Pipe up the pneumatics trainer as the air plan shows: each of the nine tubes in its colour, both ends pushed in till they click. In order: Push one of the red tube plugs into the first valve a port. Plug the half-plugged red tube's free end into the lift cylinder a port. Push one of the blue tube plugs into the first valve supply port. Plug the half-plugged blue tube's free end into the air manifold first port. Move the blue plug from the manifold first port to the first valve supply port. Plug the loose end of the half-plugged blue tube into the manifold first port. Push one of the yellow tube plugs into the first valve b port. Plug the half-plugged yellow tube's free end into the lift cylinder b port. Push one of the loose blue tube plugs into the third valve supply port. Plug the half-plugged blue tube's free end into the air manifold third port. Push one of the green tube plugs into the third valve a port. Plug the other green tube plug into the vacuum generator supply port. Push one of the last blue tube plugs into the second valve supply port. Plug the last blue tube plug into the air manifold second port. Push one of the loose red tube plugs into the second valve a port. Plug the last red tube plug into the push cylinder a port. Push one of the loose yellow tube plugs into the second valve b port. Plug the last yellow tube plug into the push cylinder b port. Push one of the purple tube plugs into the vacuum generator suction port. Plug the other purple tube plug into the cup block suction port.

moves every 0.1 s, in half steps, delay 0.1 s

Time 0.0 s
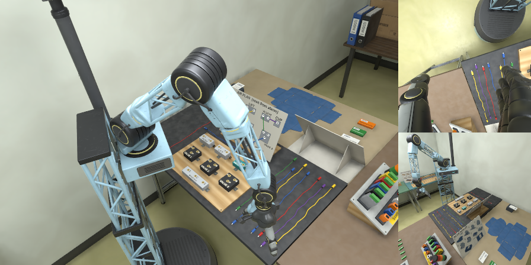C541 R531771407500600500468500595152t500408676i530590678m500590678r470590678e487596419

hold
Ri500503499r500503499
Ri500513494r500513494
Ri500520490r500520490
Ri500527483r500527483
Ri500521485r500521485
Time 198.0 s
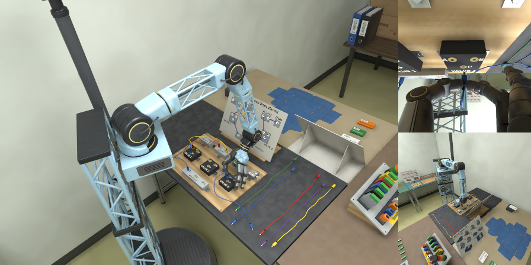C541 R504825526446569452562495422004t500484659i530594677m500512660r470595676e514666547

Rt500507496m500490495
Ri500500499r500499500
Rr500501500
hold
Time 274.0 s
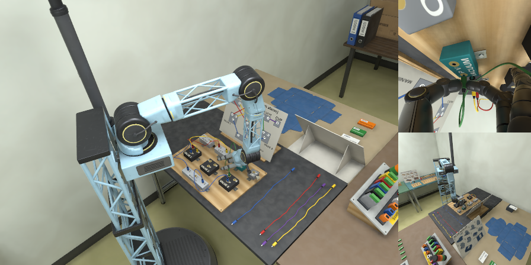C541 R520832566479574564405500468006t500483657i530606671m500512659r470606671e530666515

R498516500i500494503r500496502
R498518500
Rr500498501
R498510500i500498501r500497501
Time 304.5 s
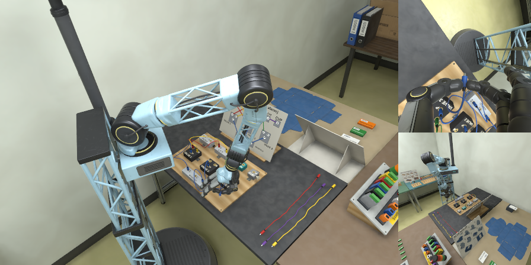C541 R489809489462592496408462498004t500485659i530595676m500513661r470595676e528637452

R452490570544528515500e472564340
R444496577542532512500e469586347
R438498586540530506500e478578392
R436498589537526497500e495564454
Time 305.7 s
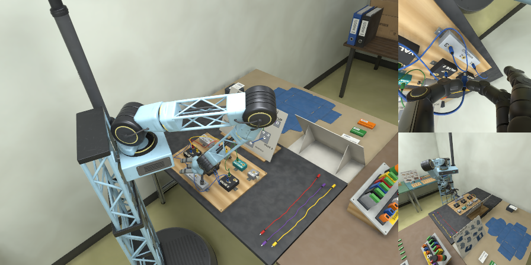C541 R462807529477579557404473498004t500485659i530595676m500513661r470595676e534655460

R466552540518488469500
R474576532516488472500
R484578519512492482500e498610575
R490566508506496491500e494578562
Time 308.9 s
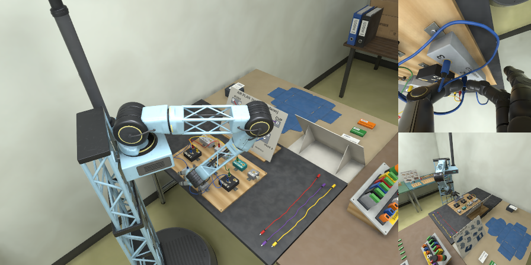C541 R456830535490574567401501485004t500485659i530595676m500513661r470595676e536690483

R496500509
R498500512t500513492i500499500m500480487r500499500
R498498512t500509494i500498501m500485491r500498501
R498498510t500508495m500488493
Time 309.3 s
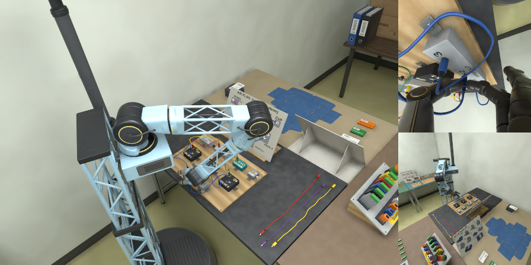C541 R456830537490574567401501485004t500485659i530594676m500513661r470594676e535690484

R497500507
R497498506i500501500r500501500
R500496502
hold
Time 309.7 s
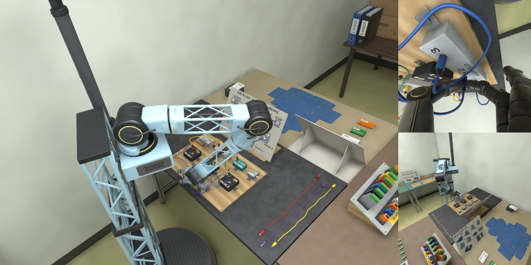C541 R455830539490574567401501485004t500485659i530594677m500513661r470594677e535690486

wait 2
R498500500
hold
R498500500502500498500
hold
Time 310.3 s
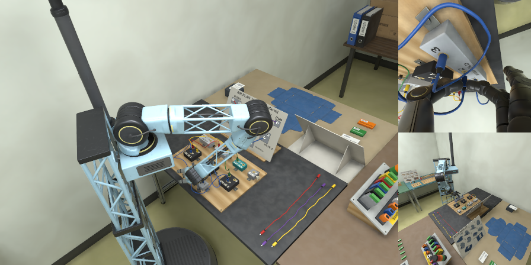C541 R455830539490574567401501485004t500485659i530594677m500513661r470594677e535690486

hold
R500504498
R500508498
R500510500
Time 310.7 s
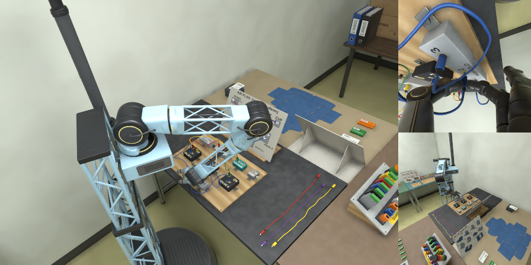C541 R455830539491573568401501485004t500485659i530594677m500513661r470594677e535691485

R500508500
Rm500487493r500500499
R500506500t500509494m500485491
R500506500t500511494m500483490
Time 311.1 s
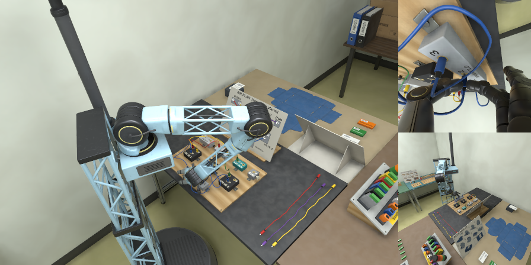C541 R455831539491573568401501485004t500485659i530594677m500513661r470594677e535692485

R500508500t500512493m500481489
R500508500t500513492m500479487
R500510500t500514491m500477485
R500512500
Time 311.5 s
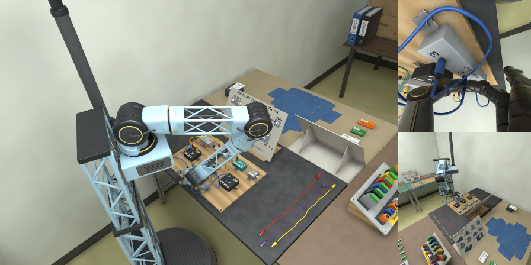C541 R455832539491573568401501485004t500485659i530594677m500513661r470594676e535693485

hold
hold
hold
hold
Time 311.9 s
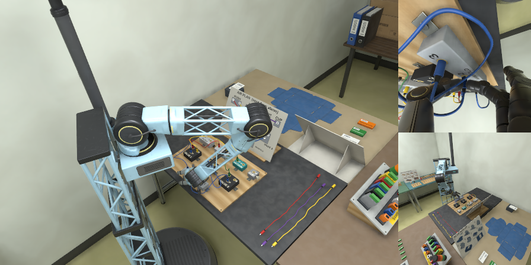C541 R455832539491573568401501485004t500485659i530594677m500513661r470594676e535693485

hold
hold
hold
hold
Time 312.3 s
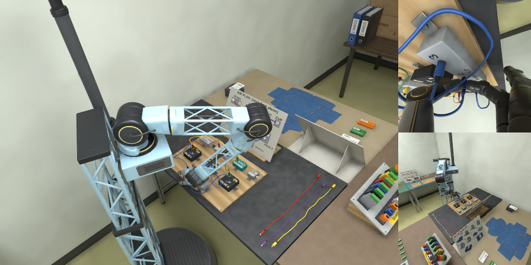C541 R455833539491573568401501485004t500485659i530594677m500512661r470594676e535693485

hold
Ri500502499m500479486r500502500
R498500500t500508494i500512494m500487491r500511495
R498498500t500500498i500524486m500499497r500518490
R500496502t500496499i500522486m500504499r500524484
Ri500518486m500505499r500518487e501496496
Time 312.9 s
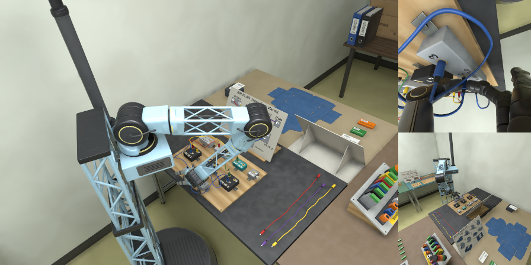C541 R455832539491573568401501485006t500484658i530615665m500513659r470612667e535693486

R497498504498500502500t500496500r500512491
R497500507t500498500r500506495
R496500509
R496500509498500500500
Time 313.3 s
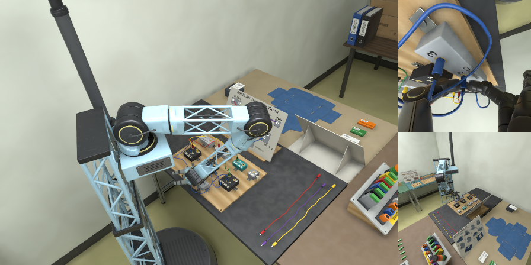C541 R455832540490574567401501485013t500480658i530624657m500517660r470624657e535693487

R497500506
R499500504
Rt500501500
hold
hold
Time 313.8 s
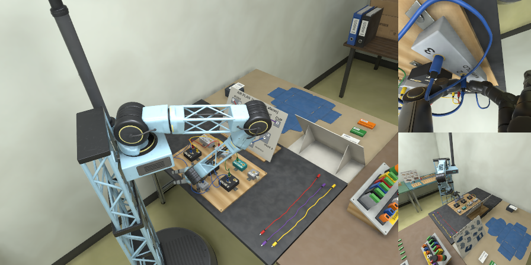C541 R454832541490574566401501485013t500480658i530625657m500517660r470625657e535692488

Rm500497500
Rm500495500
hold
Rm500495500
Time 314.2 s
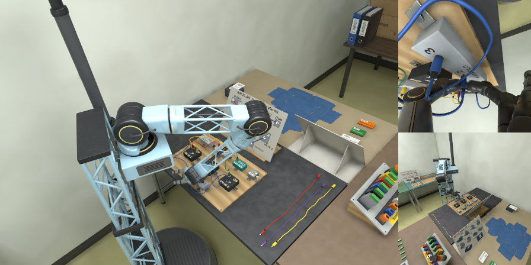C541 R454832541490574566401501485010t500481658i530625657m500514660r470625657e535692488

Rm500499500
Rt500505498i500497503m500492496r500497503
Rt500511495i500494505m500485491r500493506
Rt500514493i500493506m500480488r500493506
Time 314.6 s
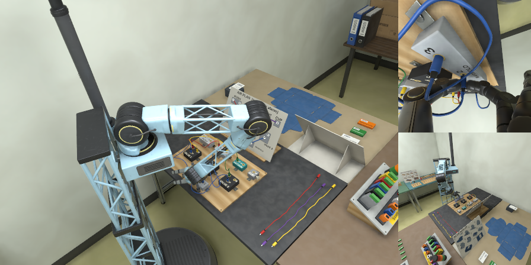C541 R454832541490574566401501485007t500481658i530623658m500512660r470623658e535692488

Ri500492506m500481488r500492506
R500502500t500513493i500492506r500492506
R500504500i500492506m500480488r500492506
R500506500t500513493i500492505r500492505
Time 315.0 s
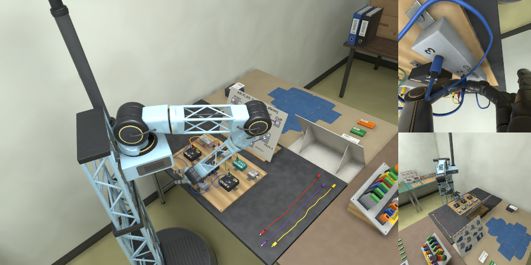C541 R454832541490574566401501485005t500483658i530615665m500512660r470615665e535692488

R500508500i500492505r500492505
R500510500i500492505r500492505
R500512500i500492505r500492505
R500514500i500492504r500493504
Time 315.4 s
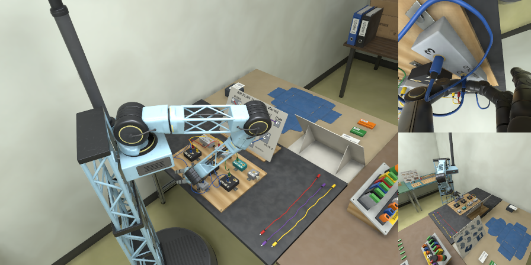C541 R454832541490574567401501485005t500483657i530605671m500512660r470605671e535693488

R500516502
R500518502i500496502
R498514502i500497501
hold
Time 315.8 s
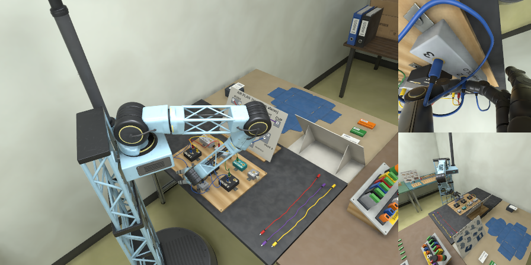C541 R455834541490574567401501485005t500483657i530597675m500512659r470598675e535694489

R500512502
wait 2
R500510502t500512494i500503499m500482490r500502499
R500508502t500506497i500513493m500492495r500512493
Rt500499500i500521488m500503500r500516490
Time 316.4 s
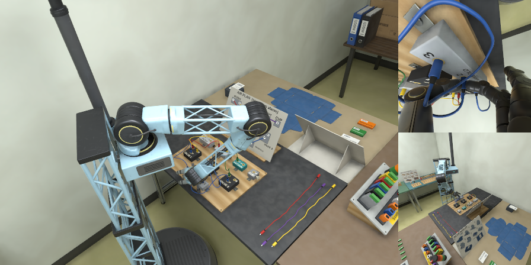C541 R454834541490574566401501485006t500483657i530597675m500512659r470599675e534694489

R500506502t500496501i500525483m500507501r500522484
R498504502t500496501i500518487m500508501r500514489
R498500502t500496501m500506501r500511491
R500492500t500497501m500502501r500505496e503492496
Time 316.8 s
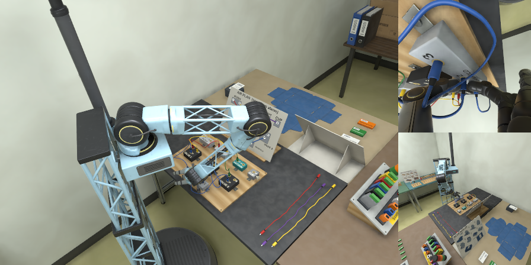C541 R454834541490574566401501485014t500480657i530621660m500517660r470620661e534694489

R502480500498500500500e502480500
R504460501492500498500t500499500m500499500e502452521
R506446501488500498500t500501500e497424567
R507444503483502495500e486410613
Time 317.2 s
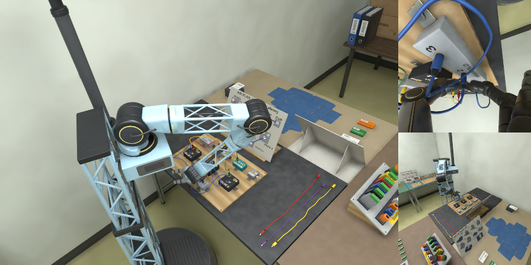C541 R455830541491576565401501485018t500477658i530625657m500519661r470625657e535689490

R507448505477502491500
R507452505473502491500
R507458503471502490500
R507464503467502490500
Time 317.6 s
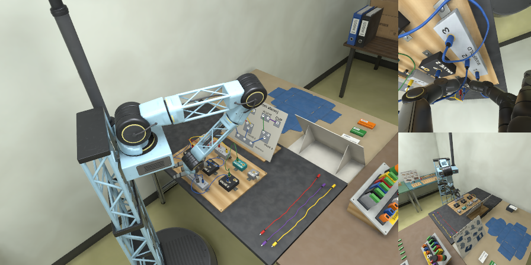C541 R456819541495585553401503486017t500478658i530625657m500519660r470625657e531670512

R507470505464502487500
R505476505464502487500e415410634
R505480505466504487500e407420624
R506482503465504489500e398424617
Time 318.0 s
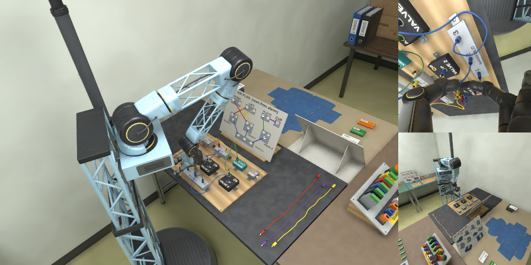C541 R458813542503594533401508486017t500479658i530625657m500519660r470625657e518652538

R506480503465502489500e387426610
R505480505467502490500e382430601
R506478503469506490500e386436586
R507456503479524494500e400420552
